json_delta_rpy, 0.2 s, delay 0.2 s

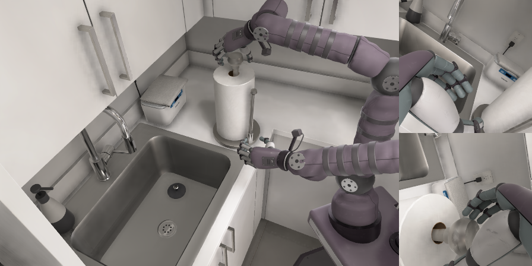R 285 -651 365, -19 -44 -88, 94 -35 -2, 85, tips 15 -6 142, 21 93 141, 4 95 140, -13 94 136, -28 96 121. L 317 -417 183, -13 -91 -39, -99 15 0, 42, tips 15 -13 140, 21 -70 141, 4 -70 141, -13 -71 136, -28 -73 120. Camera 663 267 975, -16 -70 -70, -95 31 -9

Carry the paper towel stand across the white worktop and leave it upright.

{"right": {"position": {"x": 0.4, "y": 0.0, "z": -1.5}, "rotation": {"roll": -5.6, "pitch": 3.9, "yaw": -4.4}, "grip": 0.62, "thumb": {"thumb_x": 0.1, "thumb_y": 14.2, "thumb_z": 2.0}, "index": {"index_x": 0.3, "index_y": -8.4, "index_z": -0.5}, "middle": {"middle_x": 0.0, "middle_y": -3.8, "middle_z": -0.3}}, "left": {"position": {"x": 0.1, "y": 0.0, "z": 0.0}}}
